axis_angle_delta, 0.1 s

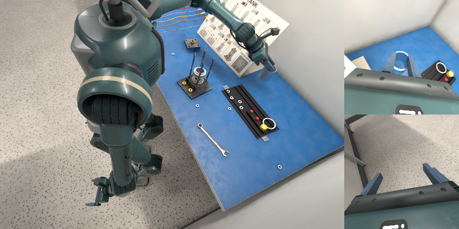R -183 -311 478, -82 -1 -57, -1 100 0, 110. L 648 152 1035, 80 -21 -57, -26 -96 -1, 30. Base. Camera 165 -491 1568, 6 55 -84, 100 2 9

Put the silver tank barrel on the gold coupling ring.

right position: 0.0 0.0 0.0
left position: -2.6 -0.4 1.9; rotation: 0.00 0.00 -1.00 9.5; gripper: 3.3
